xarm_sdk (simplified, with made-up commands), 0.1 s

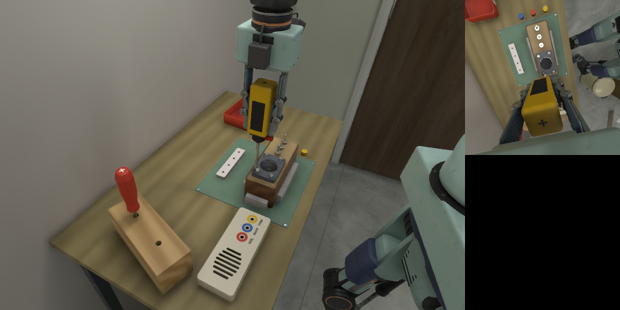R 384 -124 217, 0 -1 -100, -97 25 0, 41. Camera 345 359 525, 15 -76 -64, -98 -21 2
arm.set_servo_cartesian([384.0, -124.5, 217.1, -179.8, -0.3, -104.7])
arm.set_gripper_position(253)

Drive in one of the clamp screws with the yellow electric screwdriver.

arm.set_servo_cartesian([382.6, -123.4, 208.1, -180.4, -0.3, -104.9])
arm.set_gripper_position(173)
